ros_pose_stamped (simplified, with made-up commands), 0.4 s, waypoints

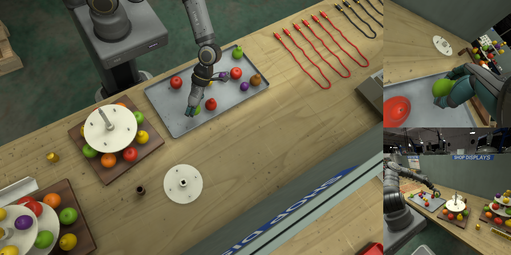R 501 116 70, 0 0 -100, 53 -85 0, 42, tips 13 10 104, 18 65 105, 3 65 105. Base. Camera 833 -153 909, -30 24 -92, 51 86 6
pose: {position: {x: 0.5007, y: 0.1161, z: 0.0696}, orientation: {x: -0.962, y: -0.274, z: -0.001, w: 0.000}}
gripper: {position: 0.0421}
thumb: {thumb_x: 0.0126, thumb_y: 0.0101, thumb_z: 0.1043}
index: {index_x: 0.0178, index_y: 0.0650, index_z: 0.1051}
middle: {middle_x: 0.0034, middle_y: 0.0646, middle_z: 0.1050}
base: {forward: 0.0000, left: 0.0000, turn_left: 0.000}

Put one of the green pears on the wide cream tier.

pose: {position: {x: 0.4407, y: 0.0213, z: 0.1237}, orientation: {x: -0.971, y: -0.238, z: 0.003, w: -0.001}}
gripper: {position: 0.0263}
thumb: {thumb_x: 0.0135, thumb_y: 0.0225, thumb_z: 0.1031}
index: {index_x: 0.0173, index_y: 0.0555, index_z: 0.1041}
middle: {middle_x: 0.0032, middle_y: 0.0583, middle_z: 0.1042}
